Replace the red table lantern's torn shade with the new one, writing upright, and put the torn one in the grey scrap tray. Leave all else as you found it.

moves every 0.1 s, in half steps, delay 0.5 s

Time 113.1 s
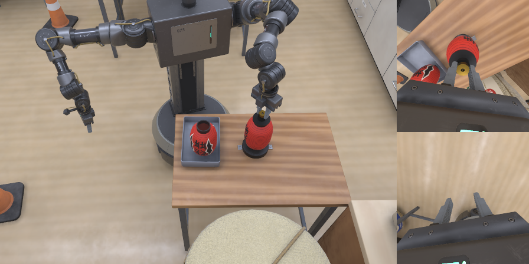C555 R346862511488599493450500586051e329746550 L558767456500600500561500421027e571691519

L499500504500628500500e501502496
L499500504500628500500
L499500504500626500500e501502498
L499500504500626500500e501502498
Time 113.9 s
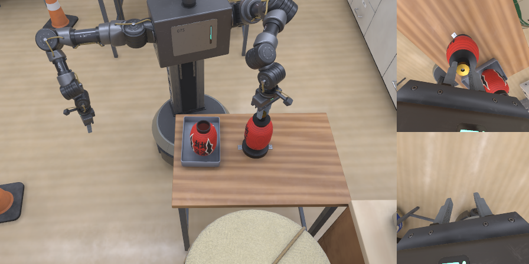C555 R346862511488599493450500586051e329746549 L558767455500600500415500447027e570689520

L501500504500628500500e503502499
L501500504500626500500e503500499
L503500503500626500500e503500499
L503500503500618500500e503500499
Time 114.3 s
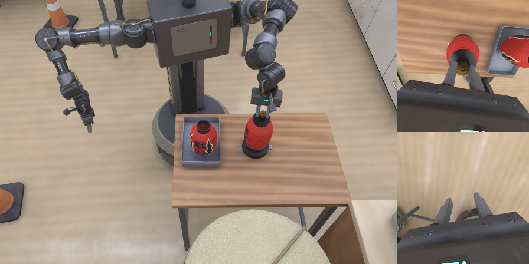C555 R346862511488599493450500586051e329746550 L558767455500600500404500527027e570689520

L503500503500580500500
L503500503500536500500
hold
hold
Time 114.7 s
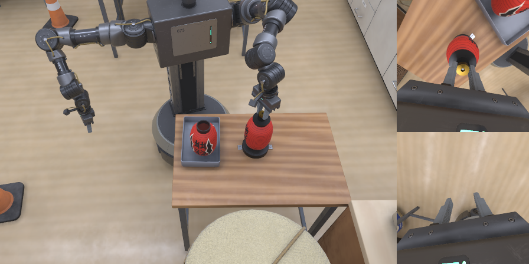C555 R346862511488599493450500586051e329746550 L558767456500600500456500590027e570689520

L503500503500498500511
hold
hold
hold
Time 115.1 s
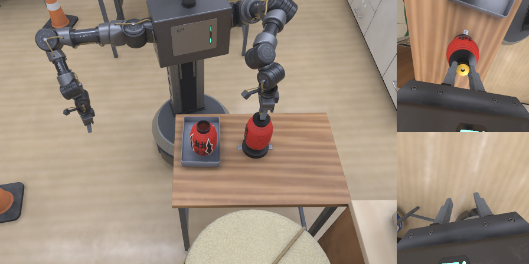C555 R346862511488599493450500586051e329746549 L558767456500600500500500600027e570689520

L501498498500492500500
L501500498500454500500
L500500500500410500500
L500500500500382500500
L502500501500374500500e504510495
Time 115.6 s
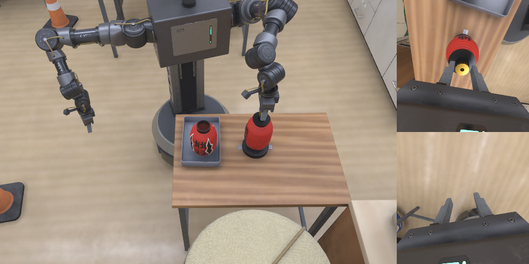C555 R346862511488599493450500586051e329746549 L558767456500600500500500600038e570689520

L500500500500372500500e499502497
L499500502500374500500e498498499
L499500502500374500500e501500498
L502500501500374500500e500500500
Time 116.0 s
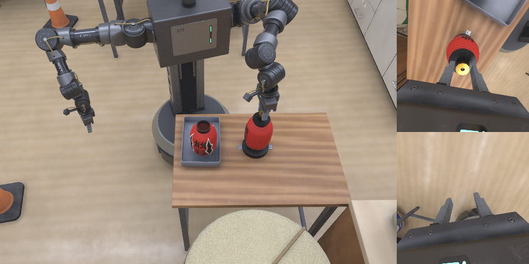C555 R346862511488599493450500586051e329746549 L558767456500600500473500596038e571691519

L502500501500372500500e499496502
L500500500500372500500e498500499
L500500500500372500500e499502497
L500500500500374500500e499502497
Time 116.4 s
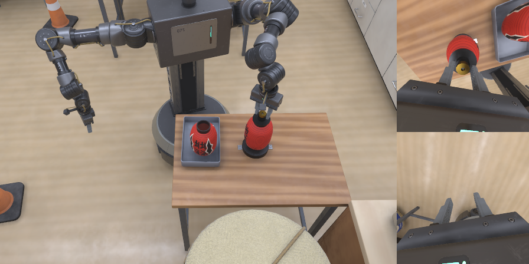C555 R346862511488599493450500586051e329746550 L558767456500600500411500545038e572692518

L500500500500374500500e500500500
L500500500500372500500e499496502
L500500500500372500500e500498500
L500500500500372500500e501500498
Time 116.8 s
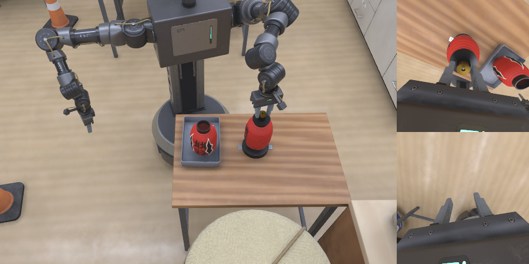C555 R346862511488599493450500586051e329746550 L558767456500600500407500464038e572692518

L499500502500372500500e503502499
L502500501500374500500e500500500
L502500501500374500500e500502500
L500500500500374500500e500500500
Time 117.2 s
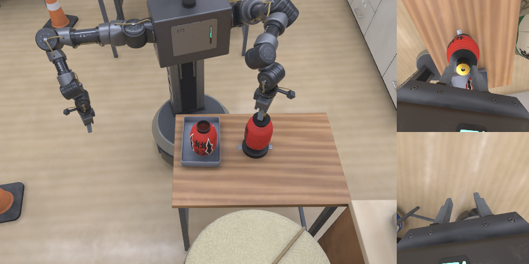C555 R346862511488599493450500586051e329746550 L558767456500600500464500407038e572692518

L500500500500372500500e500500500
L500500500500380500500e499496502
L500500500500420500500
L499498502500462500500
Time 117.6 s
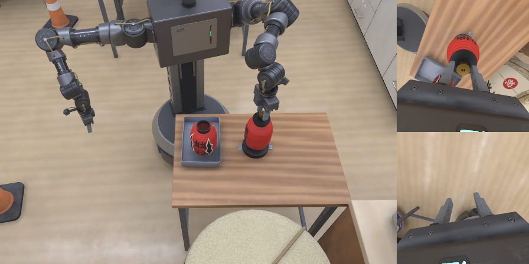C555 R346862511488599493450500586051e329746549 L558767456500600500545500411038e572692518

hold
L502500501500500500462
hold
hold
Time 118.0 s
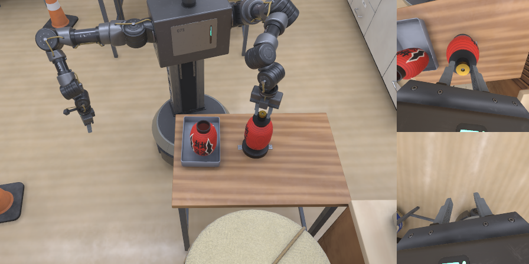C555 R346862511488599493450500586051e329746549 L558767456500600500596500472038e572692518

hold
L500500500500508500500
L500500500500546500500
L500500500500590500500e490480511
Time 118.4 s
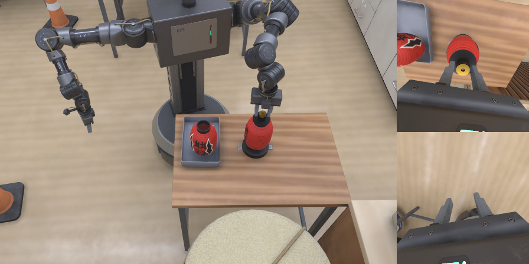C555 R346862511488599493450500586051e329746549 L558767456500600500599500488038e572692518

L500500500500618500500e490482509
L500500500500628500500e494492504
L500500500500628500500e497500501
L499500502500628500500e500502500
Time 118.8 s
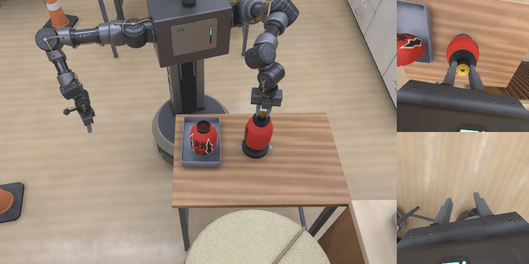C555 R346862511488599493450500586051e329746549 L558767456500600500599500487028e572692518

L499500502500628500500
L499500502500628500500e498498499
L499500502500628500500e499500497
L499500502500628500500e501504496
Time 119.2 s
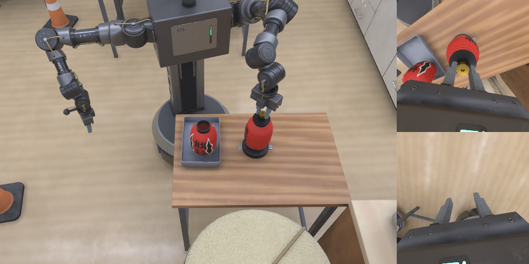C555 R346862511488599493450500586051e329746549 L558767456500600500570500428028e571689520

L499500502500626500500e499502497
L499500502500626500500e501502498
L499500502500626500500e500500500
L499500502500626500500e500498500
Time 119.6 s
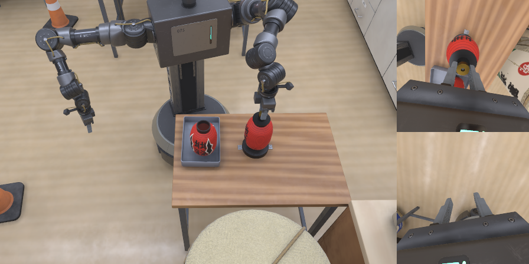C555 R346862511488599493450500586051e329746550 L558767456500600500493500400027e570689520

L501500503500626500500e500498500
L501500503500628500500e502500501
L501500503500626500500e502502501
L501500503500626500500e502502501
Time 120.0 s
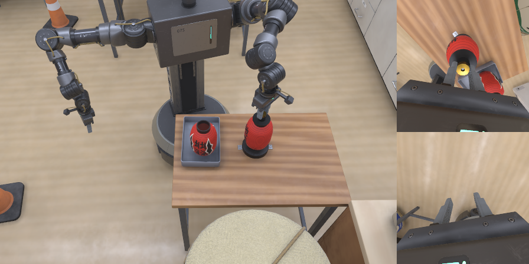C555 R346862511488599493450500586051e329746550 L558767456500600500428500431027e570690520

L501500503500628500500e502500501
L501500503500628500500e502500501
L501500503500626500500e504500501
L501500503500620500500e504502499
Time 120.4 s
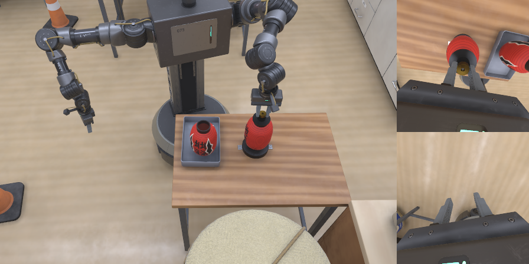C555 R346862511488599493450500586051e329746549 L558767456500600500401500517027e570689520

L501500503500580500500
L501500503500538500500
hold
hold
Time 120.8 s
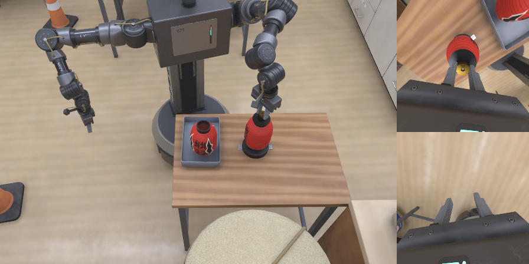C555 R346862511488599493450500586051e329746549 L558767456500600500446500584027e570689520

hold
L501500503500498500511
hold
hold
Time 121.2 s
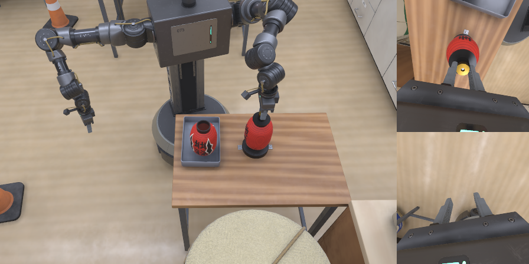C555 R346862511488599493450500586051e329746549 L558767456500600500500500600027e570689520

hold
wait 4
L501500498500474500500
L500500500500430500500
L500500500500394500500
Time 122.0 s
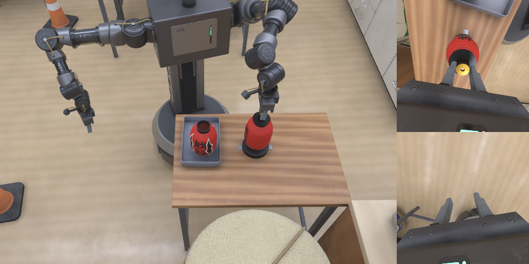C555 R346862511488599493450500586051e329746549 L558767456500600500500500600038e570689520

L502500501500376500500e509516493
L502500501500372500500e503506497
L500500500500374500500e499500502
L500500500500374500500e497496501
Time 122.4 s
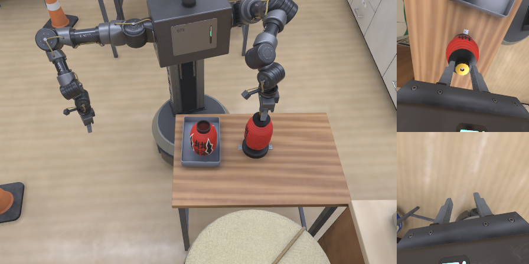C555 R346862511488599493450500586051e329746549 L558767456500600500496500600038e571690519

L500500500500374500500e499498502
L502500501500372500500e500500500
L500500500500372500500e501502498
L500500500500374500500e500500500
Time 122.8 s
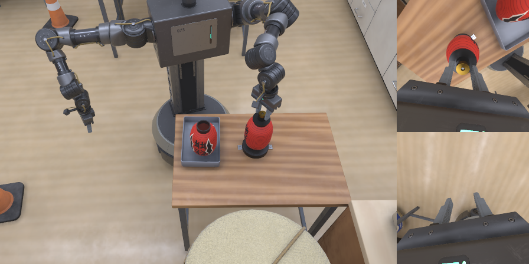C555 R346862511488599493450500586051e329746549 L558767456500600500429500570038e572692518

L499500502500374500500e500498500
L501500503500374500500e501500498
L502498501500372500500e501500498
L500500500500374500500e501502498
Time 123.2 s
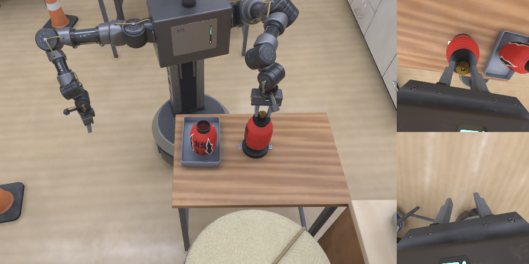C555 R346862511488599493450500586051e329746550 L558767456500600500400500494038e572692518

L500500500500372500500e498500499
L500500500500374500500e500500500
L500500500500374500500e498498499
L500500500500372500500e500500500
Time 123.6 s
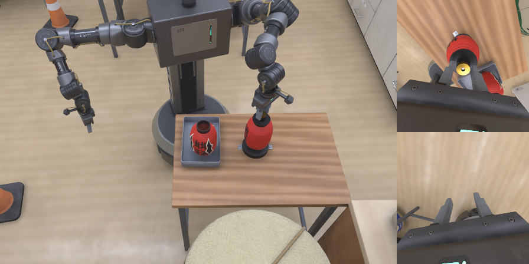C555 R346862511488599493450500586051e329746550 L558767456500600500437500422038e572692518

L500500500500372500500e500500500
L500500500500372500500e500500500
L502500501500372500500e500500500
L501500503500398500500e499498502
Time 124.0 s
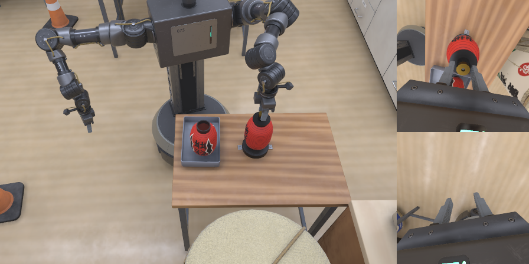C555 R346862511488599493450500586051e329746550 L558767456500600500515500401038e572692518

L500500500500442500500
L500500500
hold
L502500501500502500462
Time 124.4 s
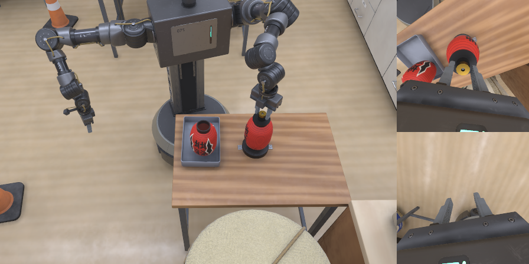C555 R346862511488599493450500586051e329746550 L558767456500600500577500436038e572692518

hold
hold
hold
hold
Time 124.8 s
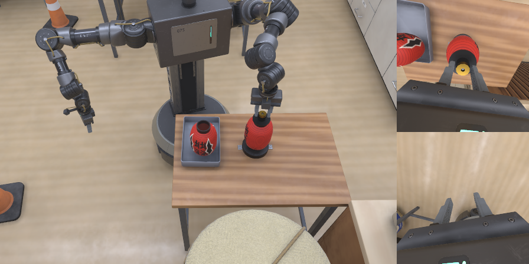C555 R346862511488599493450500586051e329746550 L558767456500600500599500488038e572692518

hold
L500500500500524500500
L500500500500568500500
L500500500500606500500
